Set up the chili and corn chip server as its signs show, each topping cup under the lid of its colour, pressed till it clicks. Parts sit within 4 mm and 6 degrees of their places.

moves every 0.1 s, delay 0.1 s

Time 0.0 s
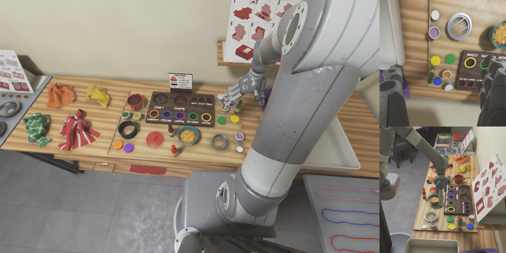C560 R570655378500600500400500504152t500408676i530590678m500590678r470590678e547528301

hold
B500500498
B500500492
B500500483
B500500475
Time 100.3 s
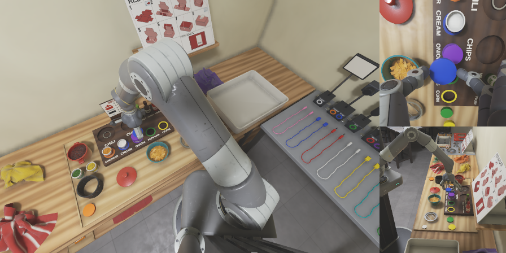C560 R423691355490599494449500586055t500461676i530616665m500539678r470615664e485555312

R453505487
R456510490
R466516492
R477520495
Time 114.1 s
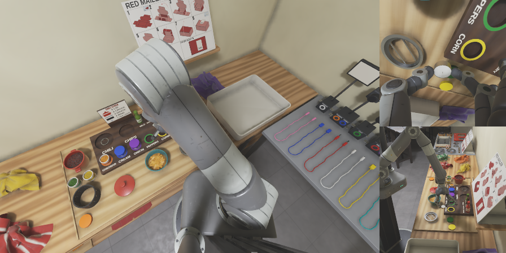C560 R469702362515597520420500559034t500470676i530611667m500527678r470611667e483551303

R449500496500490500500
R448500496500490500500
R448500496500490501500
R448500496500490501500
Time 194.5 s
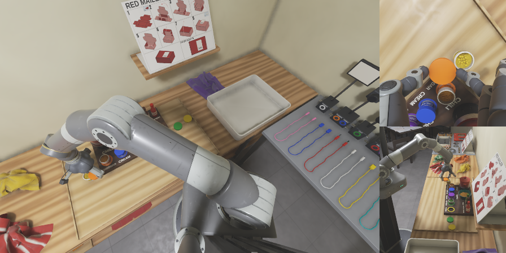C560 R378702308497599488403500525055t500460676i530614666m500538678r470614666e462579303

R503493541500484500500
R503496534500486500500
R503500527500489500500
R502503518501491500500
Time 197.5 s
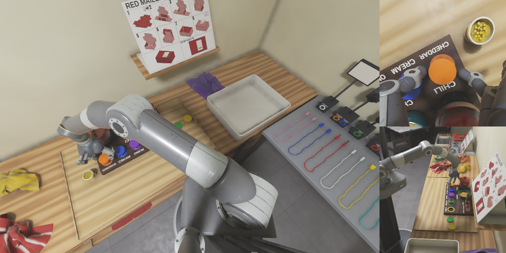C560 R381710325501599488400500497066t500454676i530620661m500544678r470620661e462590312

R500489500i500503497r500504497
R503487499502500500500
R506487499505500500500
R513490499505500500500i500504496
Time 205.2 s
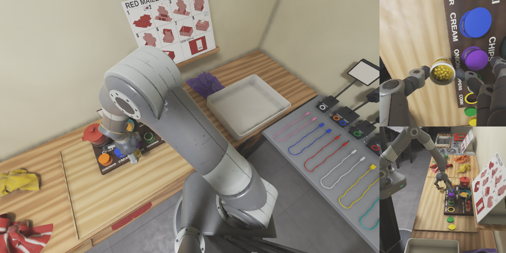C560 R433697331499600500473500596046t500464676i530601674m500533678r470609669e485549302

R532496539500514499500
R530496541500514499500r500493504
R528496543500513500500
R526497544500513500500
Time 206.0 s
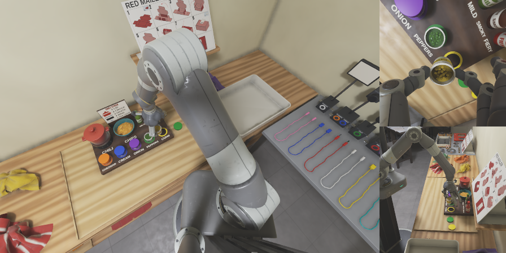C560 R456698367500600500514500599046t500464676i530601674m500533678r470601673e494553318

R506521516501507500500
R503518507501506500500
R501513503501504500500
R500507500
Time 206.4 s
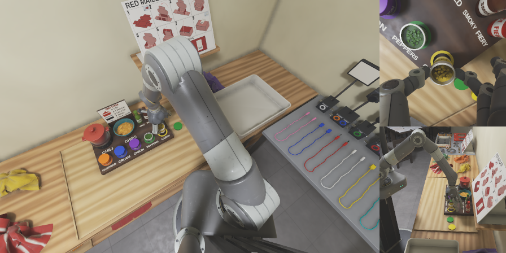C560 R458706372500600500523500597046t500464676i530601674m500533678r470601673e492559323

R500501499500500500500
R500499499
hold
R500500500
R501503500
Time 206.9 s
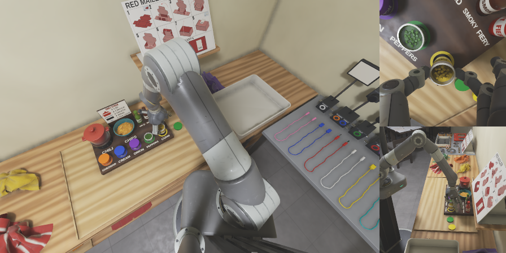C560 R457707372500600500523500597046t500464676i530601674m500533678r470601673e492559323

R501506499
R500509499
R500510499
R500510500
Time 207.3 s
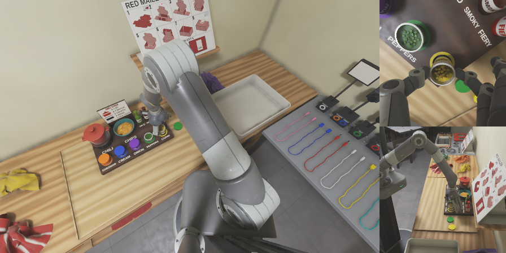C560 R458710372500600500523500597046t500464676i530601674m500533678r470601673e491561324

R500508500
R501506500
R500504500
R500502500
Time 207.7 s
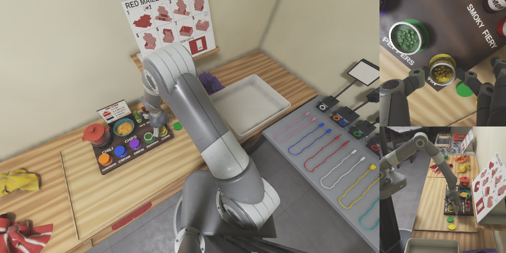C560 R458713372500600500523500597046t500464676i530601674m500533678r470601673e490563325

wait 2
Rt500503499m500496499
Rt500499500m500499500
Rt500498500m500501500
Rt500497500m500503500
Rt500496500m500504500
Rt500493500i500507496m500507500r500507496
Rt500495500i500515491r500515491
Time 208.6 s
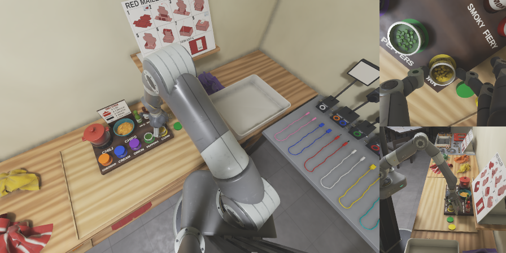C560 R458714372500600500523500597053t500460676i530601674m500537678r470601673e490564325

R500499500i500516490r500516489
Ri500515489r500514489
Ri500510492r500510492
R500497500i500507494r500508494
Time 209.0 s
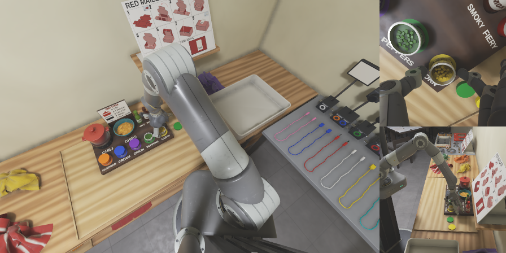C560 R458714372500600500523500597062t500456676i530618662m500541678r470618662e490563325

R500490500i500505496
R501485500500499500500t500497500m500503500
R502484500500498500500
R505486503500496500500m500503500
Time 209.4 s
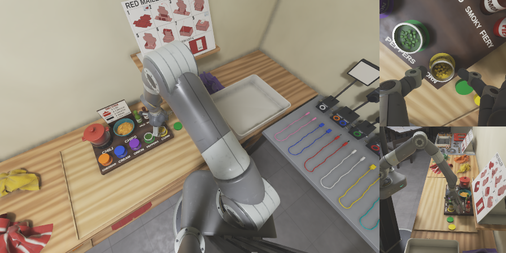C560 R458709372500600500522499598064t500455676i530625657m500542678r470624657e492560323

R510491507499494500500
R518496513499493500500r500500499
R525501519500492500500
R531505523500490500500r500501499
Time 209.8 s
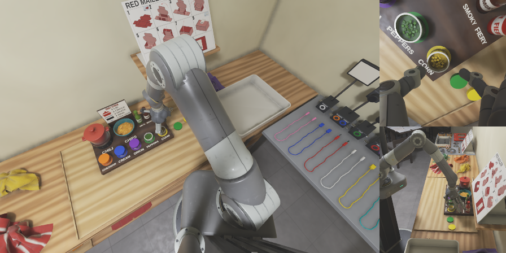C560 R464706376500600500512500599067t500454676i530625657m500544678r470623659e498558327

R536508526500488500500r500505496
R539509528500487500500r500505496
R540509528500487500500r500503497
R538509527500488500500
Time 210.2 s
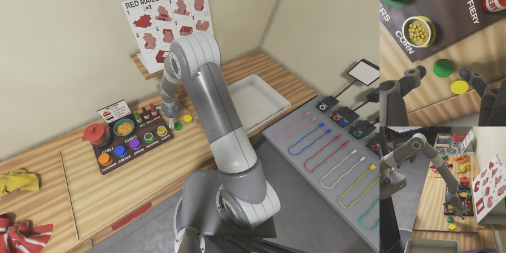C560 R480709388500600500493500600067t500454676i530625657m500544678r470625657e509562336

R535509524500489500500
R529509520500490500500r500503497
R523510516501492500500
R516510511501494500500
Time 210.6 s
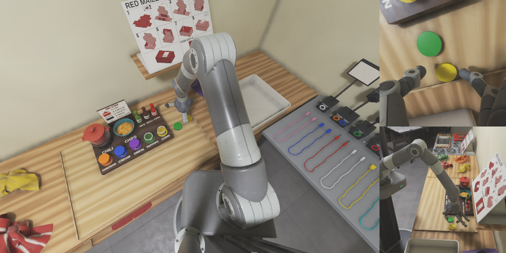C560 R494713398500600500477500597067t500454676i530625657m500544678r470622659e518567343

R509509506500496500500
R504507503500498500500
Rr500503497
R500500500
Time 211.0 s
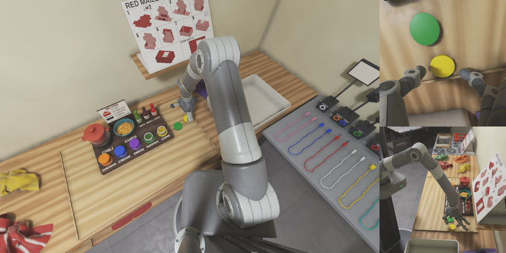C560 R498717401500600500471500596067t500454676i530625657m500544678r470623659e520569345

hold
hold
R500504500
R500508499
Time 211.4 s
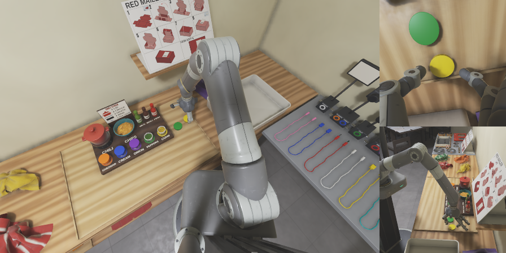C560 R498717401500600500471500596067t500454676i530625657m500544678r470622659e520570345

R500511499
R500511500t500504500m500496500r500502498
R500509500t500505500m500495500
R500506500t500505500m500495500
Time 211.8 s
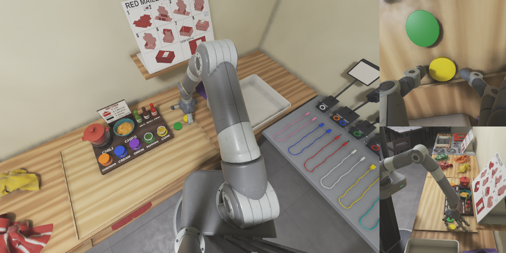C560 R498722400500600500471500596065t500455676i530625657m500543678r470622660e519573347

Rt500505500m500495500r500503497
Rt500505500m500495500
Rt500505500m500495500
Rt500501500m500499500
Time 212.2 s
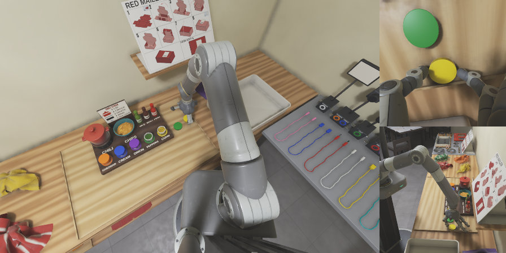C560 R498723400500600500472500596055t500460676i530625657m500539678r470621661e519573347

R500501500t500502499i500498501m500497499r500502498
Ri500497503r500501499
Ri500497503m500496499r500500499
Ri500494505r500501499
Rt500502500i500497503m500496500
hold
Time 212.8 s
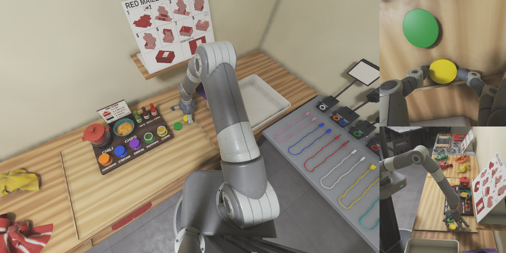C560 R498723401500600500472500596055t500460676i530621660m500539678r470617664e519573347

R500499500
R499495499500501500500r500503498
R498489498500503500500
R493483495500505500500
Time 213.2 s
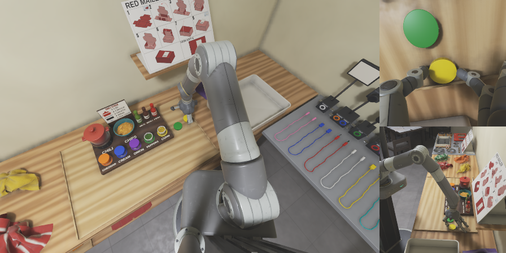C560 R498721400500600500473500596055t500460676i530618663m500538678r470618663e519571346

R486479490500506500500
R477478484500508500500
R470479478500510500500
R466481475499511500500
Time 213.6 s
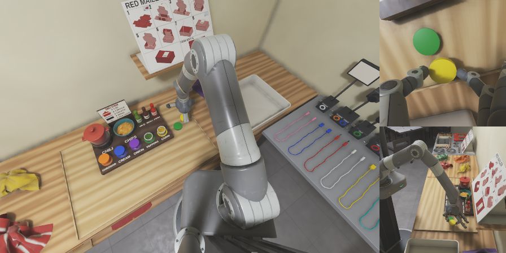C560 R490712395500600501484499599055t500460676i530618663m500538678r470619662e513563339

R464483474499512500500
R463485473500513500500
R463486473500513500500
R466487475499512500500
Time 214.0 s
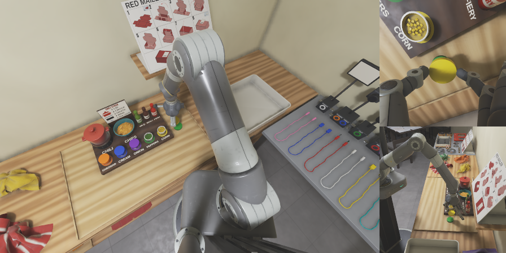C560 R473705383500600501504499600055t500460676i530618663m500538678r470619662e502557328

R470489479499510500500
R475494483500508500500
R479498486500507500500
R487502490500505500500
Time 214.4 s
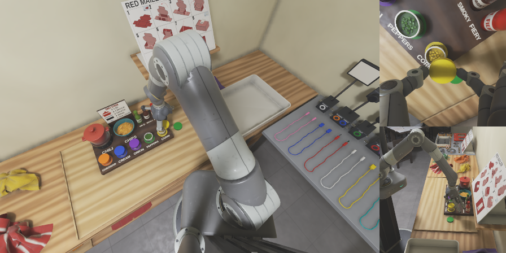C560 R461701374500600500519500598055t500460676i530618663m500538678r470619662e495555322

R493505495500503500500
R497504498
hold
hold
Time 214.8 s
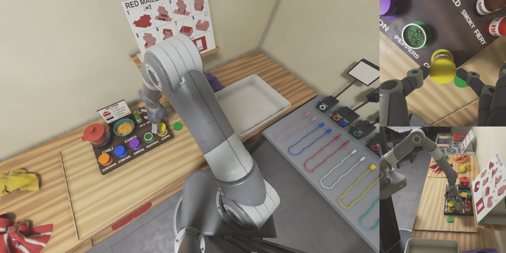C560 R458702372500600500523500597055t500460676i530618663m500538678r470619662e493556321

hold
R500503500
R500507500
R500510499
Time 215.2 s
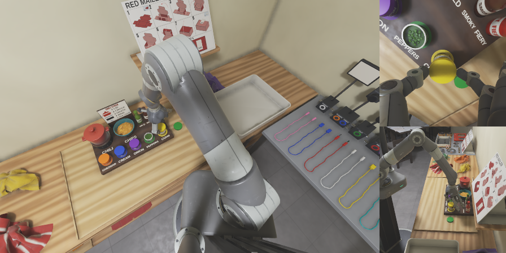C560 R457704372500600500523500597055t500460676i530618663m500538678r470619662e493557322

R500511499
R500510500
R500508500
R501507500
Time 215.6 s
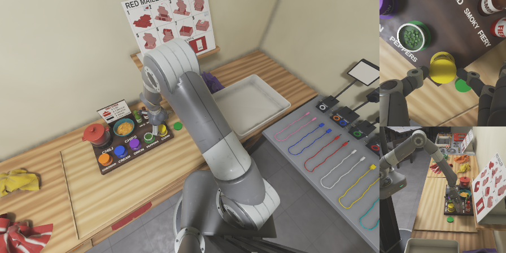C560 R457708372500600500523500597055t500460676i530618663m500538678r470619662e492560323

R501505500
R500502500
hold
hold
Rt500501500i500501499m500498500
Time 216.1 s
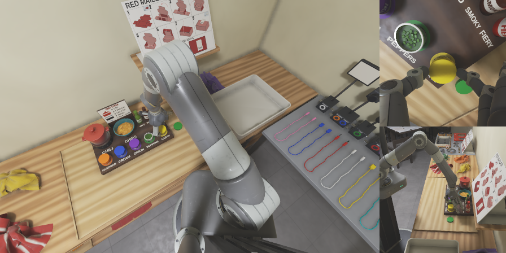C560 R457710372500600500523500597055t500460676i530618663m500538678r470619662e491561324

R500499500t500500499i500501500m500499500
Rt500498500m500502500
Rt500497500i500501499m500503500
Rt500496500m500504500
Rt500494500i500502498m500505500r500501499
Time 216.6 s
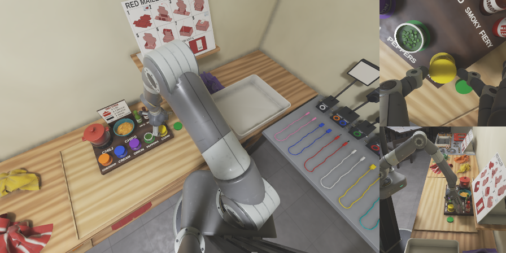C560 R457710372500600500523500597060t500458676i530618663m500541678r470619662e491561324

Ri500504497r500503497
Rt500497500i500505496r500504496
R501499500i500505496r500504496
R501495500
